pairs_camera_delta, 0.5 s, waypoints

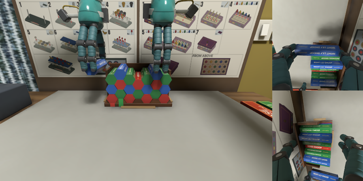R 63 -99 361, 0 81 58, 0 58 -81, 119, tips 0 -69 146, 12 68 147, -12 66 147. L -114 -85 353, 0 94 35, 2 -35 94, 110, tips 0 63 146, 12 -64 147, -12 -64 147. Base. Head 0 21. Camera 193, 0 -94 -35

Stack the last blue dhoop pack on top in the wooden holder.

R: position x=+41 y=+18 z=-99 rotation rx=-10.5 ry=-0.1 rz=+0.1 grip=-1 thumb thumb_x=+0 thumb_y=+1 thumb_z=+0 index index_x=+0 index_y=-1 index_z=+0 middle middle_x=+0 middle_y=+1 middle_z=+0 | L: position x=+106 y=-20 z=-3 rotation rx=+0.0 ry=+0.0 rz=+0.0 grip=-15 thumb thumb_x=+0 thumb_y=-10 thumb_z=+2 index index_x=+0 index_y=+8 index_z=+2 middle middle_x=+0 middle_y=+8 middle_z=+2 | base forward=+0 left=+0 turn_left=+0.0 | head pan=-0.1 tilt=-0.2
